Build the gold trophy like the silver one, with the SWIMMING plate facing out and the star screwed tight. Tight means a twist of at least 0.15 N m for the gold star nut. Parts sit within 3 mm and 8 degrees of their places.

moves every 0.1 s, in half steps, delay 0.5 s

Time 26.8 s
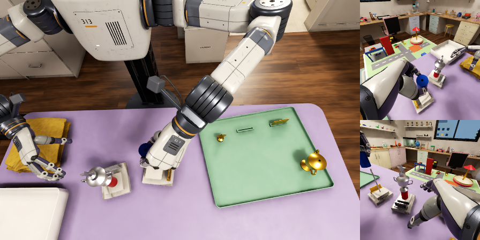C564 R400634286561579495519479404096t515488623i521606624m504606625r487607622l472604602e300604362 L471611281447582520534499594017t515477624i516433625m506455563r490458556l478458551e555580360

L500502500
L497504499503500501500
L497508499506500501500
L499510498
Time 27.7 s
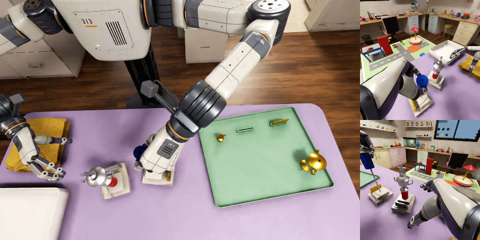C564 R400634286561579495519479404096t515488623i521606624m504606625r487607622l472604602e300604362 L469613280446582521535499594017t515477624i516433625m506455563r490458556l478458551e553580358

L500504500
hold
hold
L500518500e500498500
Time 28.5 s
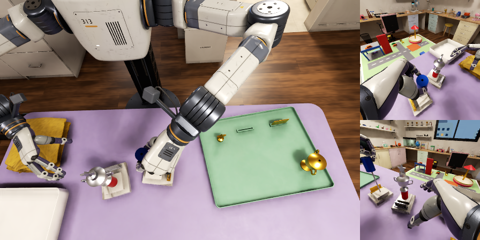C564 R400634286561579495519479404096t515488623i521606624m504606625r487607622l472604602e300604362 L469616280446581522535498594017t515477624i516433625m506455563r490458556l478458551e554582358

L500576500
L500576500e498524494
L500574500e498524494
L500570500e495520492
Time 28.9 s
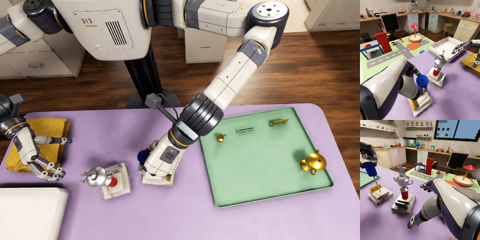C564 R400634286561579495519479404096t515488623i521606624m504606625r487607622l472604602e300604362 L469624280446581522535498594017t515477624i516433625m506455563r490458556l478458551e554583358

L500562500
L500548500
L500534500t501489498i501510498r500499499
L501520502t500496499i500503499r500499500
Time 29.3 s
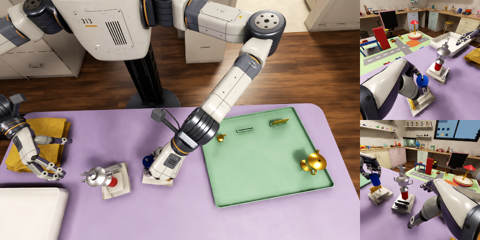C564 R400634286561579495519479404096t515488623i521606624m504606625r487607622l472604602e300604362 L469638280446581522535498594017t515477624i516433625m506455563r490458556l478458551e554589357

Lt500501500i500499500r500501500
Lt500503500i500497500r500501500
Lt500505500i500495500
Lt500509500i500490500m500501505r500501504l501502502
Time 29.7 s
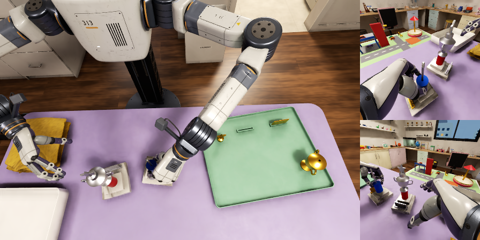C564 R400634286561579495519479404096t515488623i521606624m504606625r487607622l472604602e300605362 L469649280446581522535498594017t515477624i516433625m506455563r490458556l478458551e553593356

Lt500506500i500492500m500501506l501503503
Lt500503500m500500506r500501507l500502505
Lm500500506
Lm500500505r500500504l500500503
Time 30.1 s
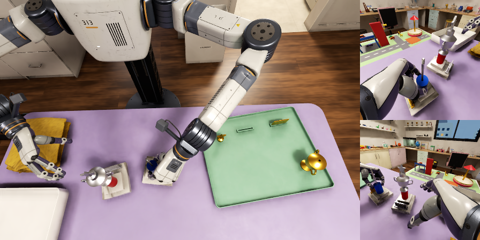C564 R400634286561579495519479404096t515488623i521606624m504606625r487607622l472604602e300605362 L469651280446581522535498594021t515479624i515431625m506455563r490458556l478458551e553594356

Lm500501504
Lr500500502l500500502
Ll500500502
Lm500500501
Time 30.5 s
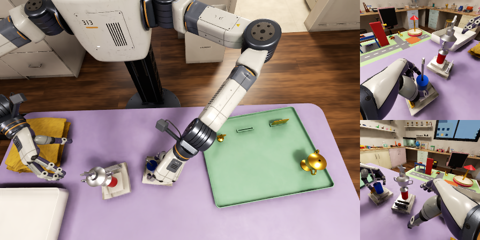C564 R400634286561579495519479404096t515488623i521606624m504606625r487607622l472604602e300605362 L469651280446581522535498594031t515485624i515422625m506456569r491460562l479461555e553594356

Ll501500501
hold
L510496496
L529488489
L557480485499498498500
L584476487500492496500
L608480495498482494500t500511500i500489500
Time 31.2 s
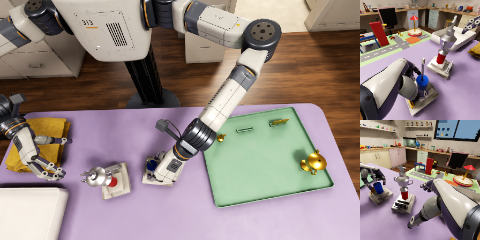C564 R400634286561579495519479404096t515488623i521606624m504606625r487607622l472604602e300605362 L469651280446581522534498594031t515485624i515422625m506457574r491460566l479461559e553594356

L628484504497470492500e541488571
L639488513498464489500t500509500e542488585
L646488516498460489500e538492585
L644490517498460489500e531502582
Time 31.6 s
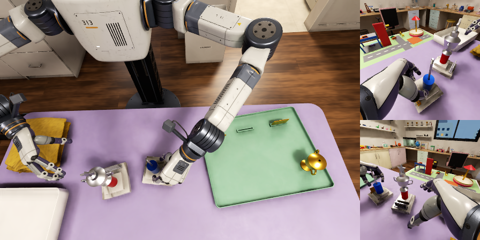C564 R400634286561579495519479404096t515488623i521606624m504606625r487607622l472604602e300605362 L476649278446582521534498594031t515485624i515422625m506457574r491460566l479461559e554594357

L645490514500460488500e525502576
L645492514500460488500
L645492514502460489500
L645492514501460487500
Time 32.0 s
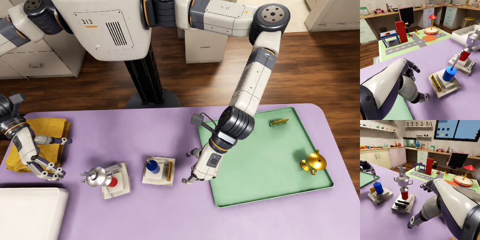C564 R400634286561579495519479404096t515488623i521606624m504606625r487607622l472604602e300604362 L501646278448585509514498599046t515495624i515411625m506457574r491460566l479461559e562593370

L645494514502460489500
L643496513502460489500
L646498513504460488500
L643502513506460487500
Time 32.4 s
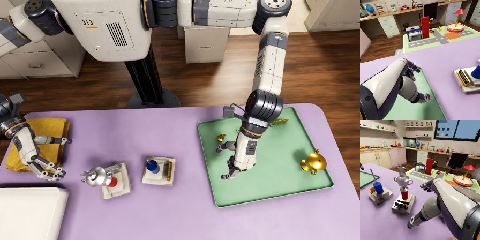C564 R400634286561579495519479404096t515488623i521606624m504606625r487607622l472604602e300605362 L529644281454589495487498599047t515496624i515411625m506457574r491460566l479461559e567593386

L642506514505460490500
L641510512505460490500
L641514512505460490500
L629516508508464490500
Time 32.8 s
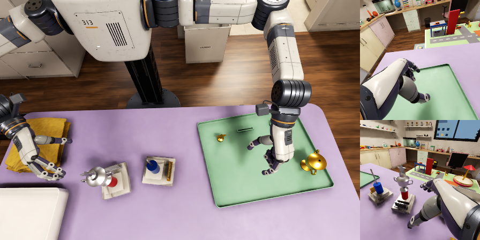C564 R400634286561579495519479404096t515488623i521606624m504606625r487607622l472604602e300605362 L554643283461591486464499593047t515496624i515411625m506457574r491460566l479461559e569595395

L612518509506468491500e494490468
L590518507506474494500e494490468
L567514505504480495500e494492473
L543510501502486496500e493496478
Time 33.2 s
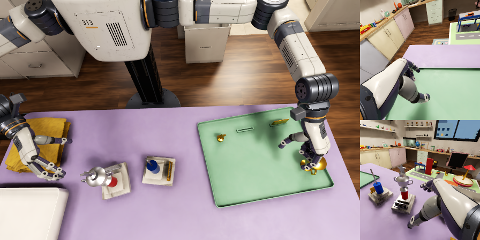C564 R400634286561579495519479404096t515488623i521606624m504606625r487607622l472604602e300605362 L586644285474594480438499578047t515496624i515411625m506457574r491460566l479461559e569596396

L521504499
hold
hold
hold
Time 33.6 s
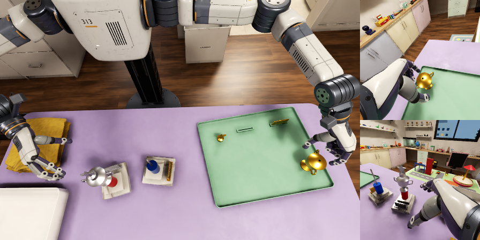C564 R400634286561579495519479404096t515488623i521606624m504606625r487607622l472604602e300604362 L605647287481596480424499565047t515496624i515411625m506457574r491460566l479461559e569594391

L500500500
hold
hold
L493512493
L489524486
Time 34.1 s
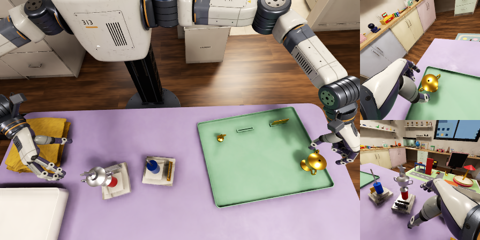C564 R400634286561579495519479404096t515488623i521606624m504606625r487607622l472604602e300604362 L611649287484597480421499561047t515496624i515411625m506457574r491460566l479461559e568594389

L485534481
L488536484t500495500i500506500
L492532491
L495528496t500495500i500506500
L499516498499498498500t500496500i500505500
Lt500496500i500505500
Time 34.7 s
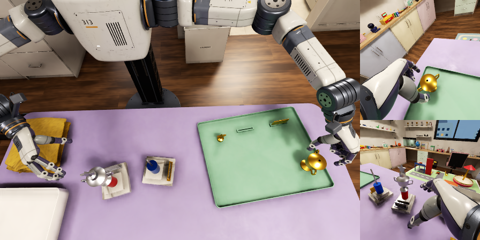C564 R400634286561579495519479404096t515488623i521606624m504606625r487607622l472604602e300604362 L610651286484597480421500561047t515496624i515411625m506457574r491460566l479461559e568594387

Lt500496500i500505500
Lt500496500i500505500
Lt500496500i499500500
Lt500496500i500499500
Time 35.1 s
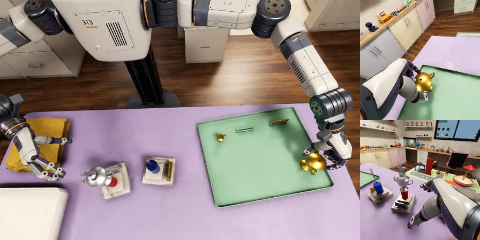C564 R400634286561579495519479404096t515488623i521606624m504606625r487607622l472604602e300604362 L608657284484597480421500561040t515491624i515417625m506457574r491460566l479461559e567595385

Li500505500m500500499
Lt500492499i501512498m500500497r499500498l500500498
Lt501488498i502517497r500500497
Lt501487498i502514497m500500497l501500497
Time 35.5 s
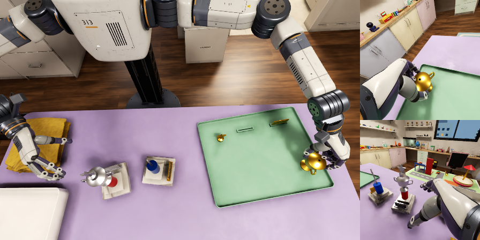C564 R400634286561579495519479404096t515488623i521606624m504606625r487607622l472604602e300604362 L608658284485597479420500560033t515487624i515422625m506457574r491460566l479461559e567595385

Lt501484498i501514498m500500497r500500497
Li501514498m500500497r500500497l501499498
Lm500500497l500500498
L500488500m500500497r500500497l500500498
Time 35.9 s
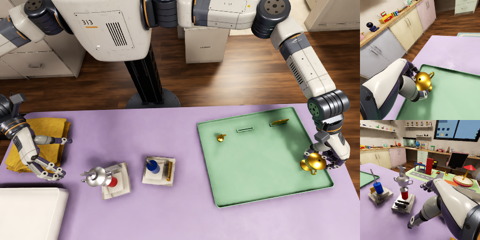C564 R400634286561579495519479404096t515488623i521606624m504606625r487607622l472604602e300604362 L608658284485597479420500560031t515485624i515423625m506456573r490460565l479461559e567595385

L500466500
L486442500t501485498m500500497r500499497l500499498
L464424499500498500500
L432424498500496500500m500500497l500499498
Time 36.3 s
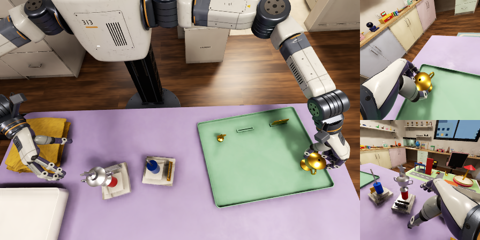C564 R400634286561579495519479404096t515488623i521606624m504606625r487607622l472604602e300604362 L608658284485597479420500560030t515485624i515424625m506456569r490460562l480461556e567595385

L399438498500492500500m500499498r499499498
L372454496500492500500
L362460496501490502500
L360462497501490502500r500498499l500499499
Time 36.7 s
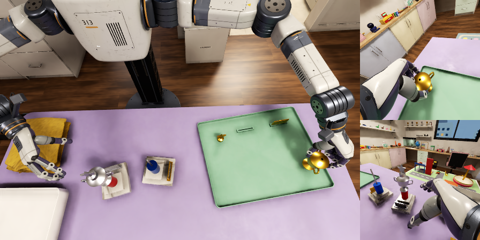C564 R400634286561579495519479404096t515488623i521606624m504606625r487607622l472604602e300604362 L607653284485597479420500560030t515485624i515424625m506456566r491460559l479460553e568594386

L357460496501490502500e492478477
L356460497500490500500
L357460496500490500500
L356462497501492502500
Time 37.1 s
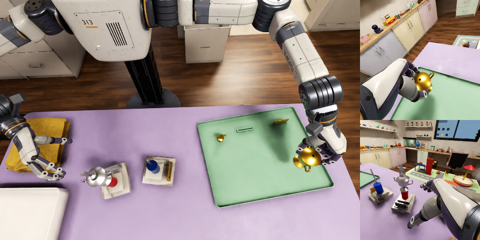C564 R400634286561579495519479404096t515488623i521606624m504606625r487607622l472604602e300604362 L590640283486597478418501557030t515485624i515424625m506456563r490459556l479459551e569593391

L357462496503492501500
L357462496503490501500e467456422
L356462494501490502500e456446416
L356462494501490502500
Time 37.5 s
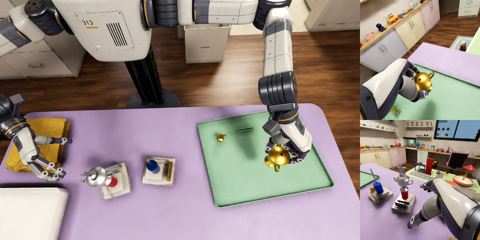C564 R400634286561579495519479404096t515488623i521606624m504606625r487607622l472604602e300605362 L563632283487597477414501551030t515485624i515424625m506455563r490457556l478458551e568590388

L356462497503490501500
L359460498503490501500
L359462498501490502500e418450412
L360462497501490502500e409448418
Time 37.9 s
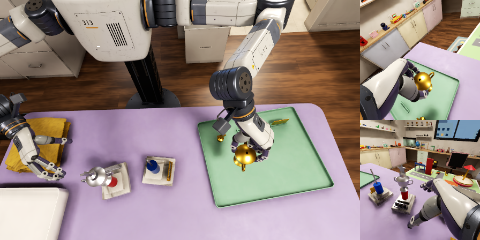C564 R400634286561579495519479404096t515488623i521606624m504606625r487607622l472604602e300605362 L540626282489597476411501546030t515485624i515424625m506455563r490457556l478458551e563584376

L360460497500492500500e395430429
L372466496500492500500e391420449
L387470498500492500500e398426463
L409482499501494502500e413442475
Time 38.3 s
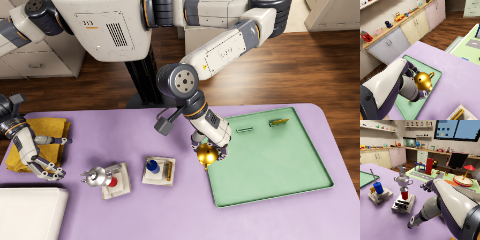C564 R400634286561579495519479404096t515488623i521606624m504606625r487607622l472604602e300605362 L509617282491597476408501538030t515485624i515424625m506455563r490457556l478458551e552575359

L438498499501496502500e437464483
L464506499
hold
L496500500
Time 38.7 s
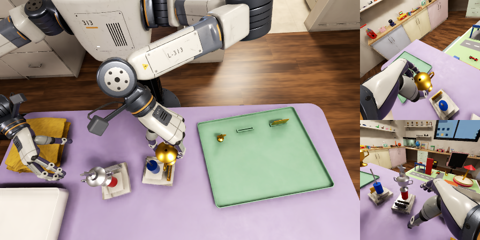C564 R400634286561579495519479404096t515488623i521606624m504606625r487607622l472604602e300605362 L483610281492597475405500533030t515485624i515424625m506455563r490457556l478458551e533562345

L500500500500500500500
hold
hold
hold
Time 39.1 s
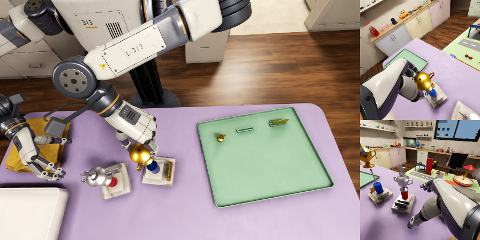C564 R400634286561579495519479404096t515488623i521606624m504606625r487607622l472604602e300604362 L469609281493597475404500529030t515485624i515424625m506455563r490457556l478458551e519554341

L503504501500504500500
L503506501
L503510501
L500510500
L500512500
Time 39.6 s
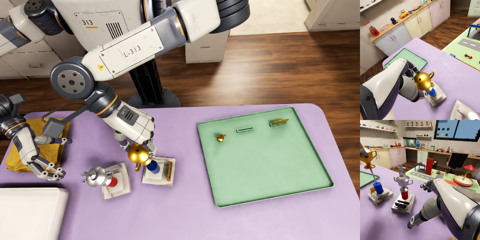C564 R400634286561579495519479404096t515488623i521606624m504606625r487607622l472604602e300604362 L468609281492597475404500529030t515485624i515424625m506455563r490457556l478458551e519554341

L500512500
L500512500
L500508500
hold
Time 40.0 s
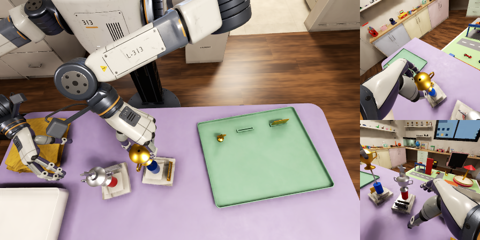C564 R400634286561579495519479404096t515488623i521606624m504606625r487607622l472604602e300604362 L469611281492597476405500531030t515485624i515424625m506455563r490457556l478458551e519555341

hold
hold
L498518501
L498536501
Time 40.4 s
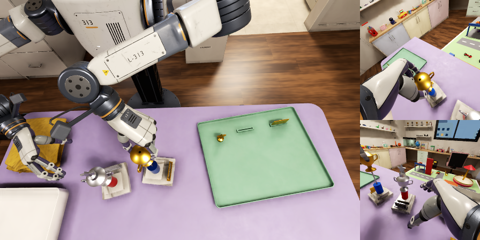C564 R400634286561579495519479404096t515488623i521606624m504606625r487607622l472604602e300604362 L469613281492597476405500531030t515485624i515424625m506455563r490457556l478458551e520556340

L500556500502500499500
L500564500e497520488
L500568500
L499558503500502500500t500485498
L499546503
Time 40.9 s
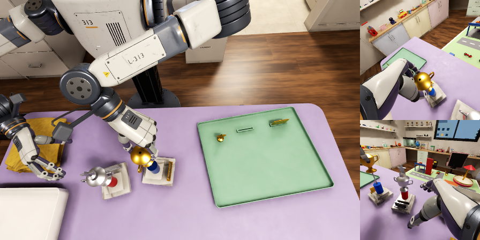C564 R400634286561579495519479404096t515488623i521606624m504606625r487607622l472604602e300604362 L468615281492597476405500531030t515485624i515424625m506455563r490457556l478458551e520556340

L501534502t500489499i502511499
L500520500t500496500i500504500
Lt500501500i500499500
Lt500503500i499497500
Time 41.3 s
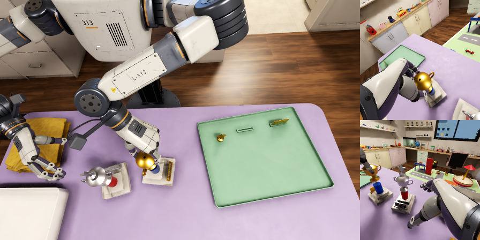C564 R400634286561579495519479404096t515488623i521606624m504606625r487607622l472604602e300605362 L468627281492597476405500531030t515485624i515424625m506455563r490457556l478458551e519561337

Lt501505500i500495500
Lt501510500i500490500m500501505r500502504l500501503
Lt500507500m500500506
Lt500504500i500495500m500500506r500502507l501502506
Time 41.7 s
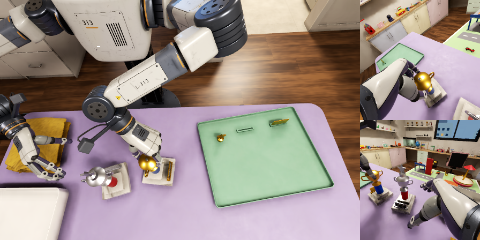C564 R400634286561579495519479404096t515488623i521606624m504606625r487607622l472604602e300605362 L468633281492597476405500532031t514485624i515423626m506455563r490457556l478458551e519564335

Lm500500506r500500504l500501503
Lt500499500m500501505r500500503
Lr500500502l500500502
Lm500500502r500500502
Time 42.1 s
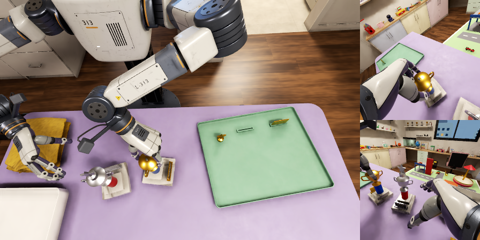C564 R400634286561579495519479404096t515488623i521606624m504606625r487607622l472604602e300605362 L468633281492597476405500532042t515492625i515415626m506456566r490458557l478459552e519564335

Lr500500502
Lr500500502l500500502
L502490506
L504474514r500501501
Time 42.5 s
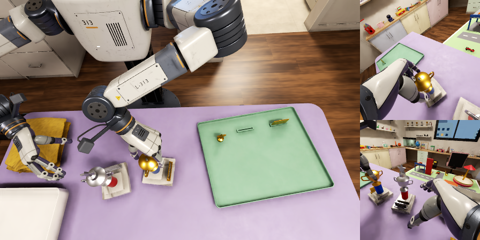C564 R400634286561579495519479404096t515488623i521606624m504606625r487607622l472604602e300605362 L468633281492597476405500532044t515494624i515413626m506457573r490459563l478460556e519564335

L509456530500502500500l501500501
L513446551502508499500
L515450576503516498500t500489500i500511500e545466545
L517460601506528498500e557468556
L530478614510538496500t500490500i500510500
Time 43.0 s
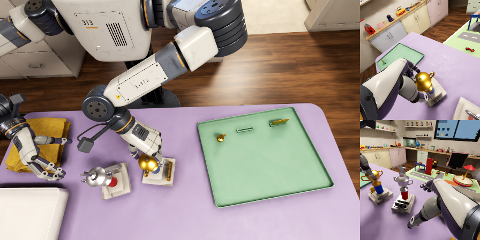C564 R400634286561579495519479404096t515488623i521606624m504606625r487607622l472604602e300605362 L469632282492597476405500532044t515494624i515413626m506456574r490459566l478461559e519564336

L553498609510548494500t500491500i500512500
L578522585512552492500t500491500i500512500
L599544555512552492500t500491500i500507500
L612558530509550492500t500500499i500504499e622594624
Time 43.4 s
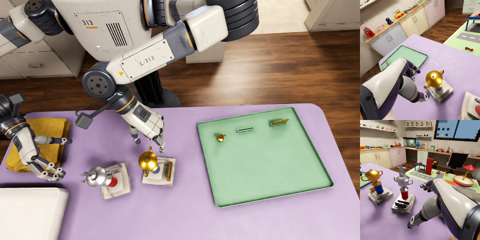C564 R400634286561579495519479404096t515488623i521606624m504606625r487607622l472604602e300605362 L471623293491597478408500538036t515489625i515418626m506456574r490460566l479461560e525559341

L616566514508548490500t501495499i501508498m500500499r500500499l500500499e607606634
L615568505506546491500t500499500i500503500m499500500r499500500l500501500e583614637
L613570499506544491500t501493499i501506499m500500499r500500499l500500499e563620635
L612570493504542491500t501489498i501509498m500500497r500500497l500500497
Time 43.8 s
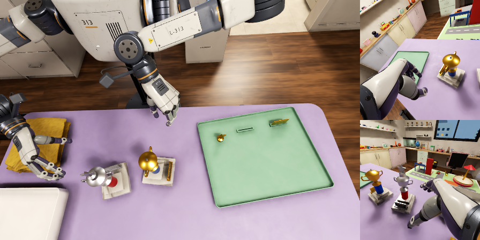C564 R400634286561579495519479404096t515488623i521606624m504606625r487607622l472604602e300604362 L482624312490599487424500565018t515477625i515432626m506456574r490460566l479461560e543560356

L611570491502540489500t500499500i499500500m500500501r500500501l501500500
L602564489502536492500t499502501i499494501l500500501
L590556488502532492500m500500502r500500502
L572546490501526494500
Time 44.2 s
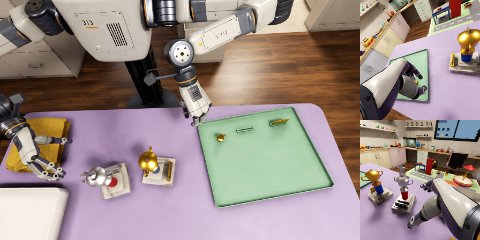C564 R400634286561579494519479404096t515488623i521606624m504606625r487607622l472604602e300605362 L504636315492600496449500586011t515473624i516438625m506456574r490460566l479461559e564580380

L554536492501518494500
L535522495500512496500
hold
L504502500
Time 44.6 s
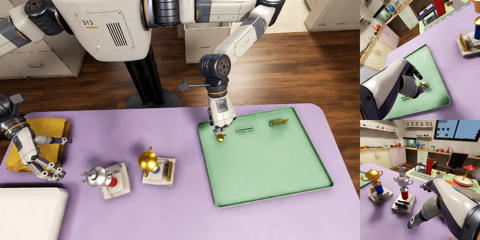C564 R400634286561579495519479404096t515488623i521606624m504606625r487607622l472604602e300605362 L522648314497600499470500595006t516469624i516440625m506457574r490460566l479461559e570598403

hold
hold
hold
L490516499
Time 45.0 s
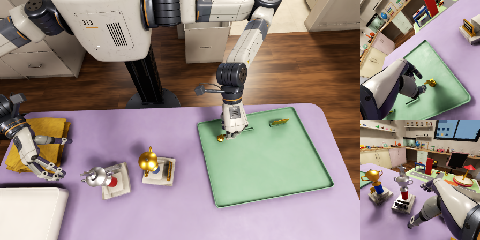C564 R400634286561579495519479404096t515488623i521606624m504606625r487607622l472604602e300605362 L534655312500600500484500599010t515471624i515435625m506456574r490460566l478461559e570602409

L482530497t500494500i500504500
L482538497
L489534498i500504500
L496522500t500495500i500504500
L500510500t500496500i501504500
Lt500496500i501505500
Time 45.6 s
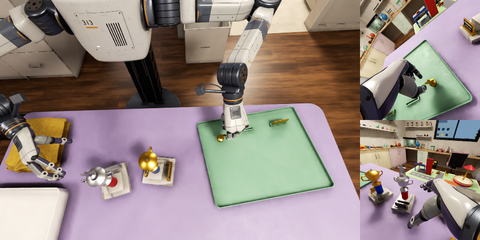C564 R400634286561579495519479404096t515488623i521606624m504606625r487607622l472604602e300605362 L534656312500600500484500599010t515471624i515435625m506456574r490460566l478461559e570602409

Lt500496500i501505500
Lt500495500i500505500
Lt500497499i500502499
Lt501493497i501506497m500500498r500499498l501500499
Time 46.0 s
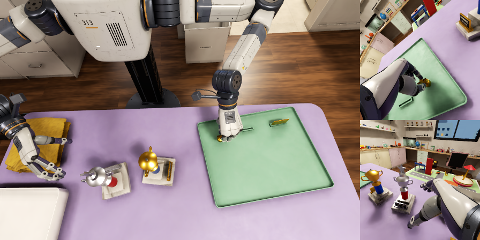C564 R400634286561579495519479404096t515488623i521606624m504606625r487607622l472604602e300605362 L531663312500600500484500599002t515465624i516440625m506456574r490460566l478461559e570600407

Lt501489495i502510495m500500497r500500497l501500497
Li502511496m500500497r500500497
Lm500500497r500500497
Lm500500497r500500497l501500498
